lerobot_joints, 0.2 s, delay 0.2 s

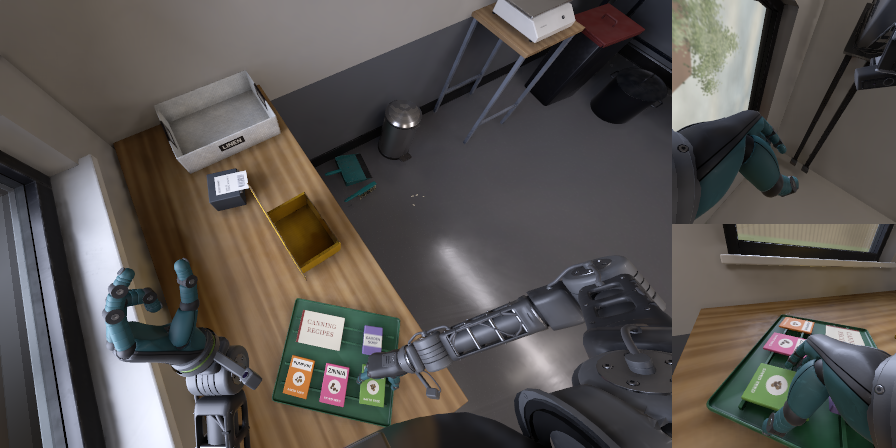R joints 17 54 -103 110 10 -9 42, 46 -78 32, -43 25 -87, 51 86 -1, 56, tips 15 -2 124, 15 95 125, 6 43 74, -10 40 66. L joints -31 5 -16 138 9 46 32, 346 147 595, 71 -46 54, 12 -67 -73, 25, tips 15 -19 124, 16 -75 126, 6 -44 74, -10 -40 66. Torso joints 757. Base. Head -22 68. Camera 213 -21 896, 35 -14 -93, -37 -93 0
{"right_j1.pos": 17.2, "right_j2.pos": 53.8, "right_j3.pos": -102.9, "right_j4.pos": 109.8, "right_j5.pos": 9.6, "right_j6.pos": -8.8, "right_j7.pos": 42.4, "right_grip.pos": 58, "right_thumb_x.pos": 15.1, "right_thumb_y.pos": -1.9, "right_thumb_z.pos": 124.3, "right_index_x.pos": 15.3, "right_index_y.pos": 94.9, "right_index_z.pos": 125.4, "right_middle_x.pos": 5.9, "right_middle_y.pos": 43.5, "right_middle_z.pos": 74.4, "right_ring_x.pos": -10.2, "right_ring_y.pos": 39.9, "right_ring_z.pos": 66.3, "left_j1.pos": -31.0, "left_j2.pos": 5.0, "left_j3.pos": -16.0, "left_j4.pos": 137.7, "left_j5.pos": 8.6, "left_j6.pos": 46.2, "left_j7.pos": 31.9, "left_grip.pos": 26, "left_thumb_x.pos": 15.1, "left_thumb_y.pos": -19.5, "left_thumb_z.pos": 124.4, "left_index_x.pos": 15.5, "left_index_y.pos": -74.6, "left_index_z.pos": 125.5, "left_middle_x.pos": 6.2, "left_middle_y.pos": -43.7, "left_middle_z.pos": 73.9, "left_ring_x.pos": -10.2, "left_ring_y.pos": -40.1, "left_ring_z.pos": 66.0, "t1.pos": 757.3, "forward.pos": 0.0, "left.pos": 0.0, "turn_left.pos": 0.0, "pan.pos": -21.8, "tilt.pos": 67.7}

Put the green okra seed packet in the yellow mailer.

{"right_j1.pos": 17.2, "right_j2.pos": 53.8, "right_j3.pos": -102.9, "right_j4.pos": 109.8, "right_j5.pos": 9.6, "right_j6.pos": -8.8, "right_j7.pos": 42.4, "right_grip.pos": 43, "right_thumb_x.pos": 15.1, "right_thumb_y.pos": 8.8, "right_thumb_z.pos": 124.2, "right_index_x.pos": 15.3, "right_index_y.pos": 85.5, "right_index_z.pos": 125.3, "right_middle_x.pos": 6.0, "right_middle_y.pos": 43.5, "right_middle_z.pos": 74.5, "right_ring_x.pos": -10.2, "right_ring_y.pos": 39.8, "right_ring_z.pos": 65.5, "left_j1.pos": -31.0, "left_j2.pos": 5.0, "left_j3.pos": -16.0, "left_j4.pos": 137.7, "left_j5.pos": 8.6, "left_j6.pos": 46.2, "left_j7.pos": 31.9, "left_grip.pos": 25, "left_thumb_x.pos": 15.1, "left_thumb_y.pos": -19.6, "left_thumb_z.pos": 124.6, "left_index_x.pos": 15.0, "left_index_y.pos": -74.0, "left_index_z.pos": 125.2, "left_middle_x.pos": 6.2, "left_middle_y.pos": -43.7, "left_middle_z.pos": 74.1, "left_ring_x.pos": -10.2, "left_ring_y.pos": -40.2, "left_ring_z.pos": 65.7, "t1.pos": 757.3, "forward.pos": 0.2, "left.pos": 0.0, "turn_left.pos": 0.0, "pan.pos": -21.8, "tilt.pos": 67.7}
